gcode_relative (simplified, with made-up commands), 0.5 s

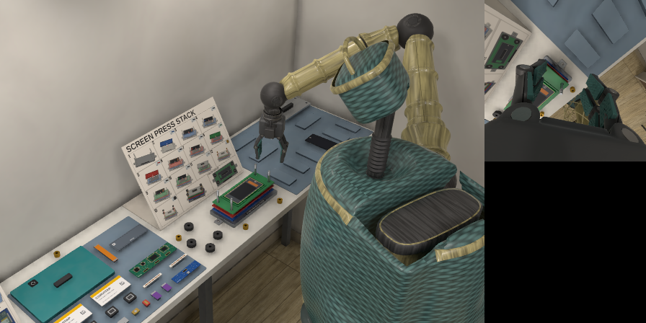R 618 -97 135, -1 1 -100, -70 -71 0, 72. Base. Camera -717 855 1306, 68 -43 -59, -52 -85 1

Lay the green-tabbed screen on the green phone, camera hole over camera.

G91 G1 X33.6 Y-112.8 Z-10.9 A0.1 B-0.1 C23.0 S71.8
